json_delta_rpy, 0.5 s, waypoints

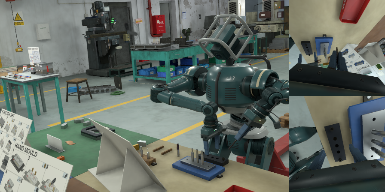R 310 69 62, -1 0 -100, 100 0 -1, 76. L 423 286 209, 39 -47 -79, 91 5 42, 5. Base. Camera 1513 945 703, -65 -72 -23, -73 68 -9

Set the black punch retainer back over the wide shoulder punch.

{"right": {"position": {"x": -0.4, "y": -0.9, "z": -43.8}, "rotation": {"roll": 0.0, "pitch": -0.1, "yaw": -0.1}, "grip": 0.60}, "left": {"position": {"x": -0.1, "y": -0.2, "z": 0.0}, "grip": 0.00}}
